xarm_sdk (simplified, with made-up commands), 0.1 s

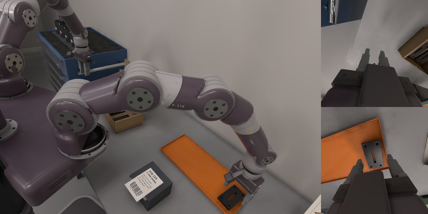R 357 -606 52, -1 0 -100, -40 -92 0, 72. L 480 354 162, -3 0 -100, 1 -100 0, 30. Base. Camera -141 -523 683, 71 39 -59, 54 -83 9
right.set_servo_cartesian([356.7, -606.2, 52.1, -179.9, 0.4, -23.3])
right.set_gripper_position(654)
left.set_servo_cartesian([480.4, 353.7, 162.1, 179.8, 1.6, 0.5])
left.set_gripper_position(268)
base.move(0.0, 0.0, 0.0)

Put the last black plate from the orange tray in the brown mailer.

right.set_servo_cartesian([355.8, -605.4, 36.8, -180.1, 0.1, -23.3])
left.set_servo_cartesian([480.1, 354.2, 162.0, 179.7, 1.6, 0.5])
base.move(0.0, 0.1, 0.0)
